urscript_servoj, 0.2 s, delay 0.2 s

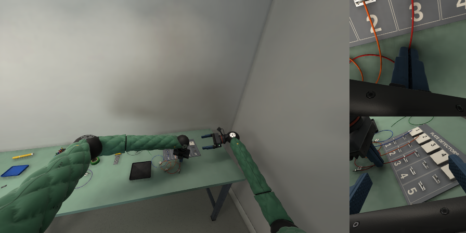R joints 14 29 2 94 -85 81 -67, 772 -342 127, 28 90 -34, 95 -30 0, 110. L joints 73 12 -101 89 -113 75 57, 721 -158 21, 11 0 -99, -44 -89 -5, 2. Torso joints 825. Base. Camera 154 -20 758, 84 -14 -52, -16 -99 0
servoj([0.2457, 0.5120, 0.0364, 1.6417, -1.4884, 1.4092, -1.1642]) # right
rq_move(0) # right
servoj([1.2821, 0.2033, -1.7616, 1.5620, -1.9770, 1.3114, 0.9883]) # left
rq_move(251) # left
set_torso([0.825])
set_base([0.000, 0.000, 0.0000])

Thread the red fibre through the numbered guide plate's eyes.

servoj([1.2824, 0.1987, -1.7566, 1.5495, -1.9554, 1.3188, 0.9734]) # left
rq_move(244) # left
set_base([0.000, 0.000, 0.0003])
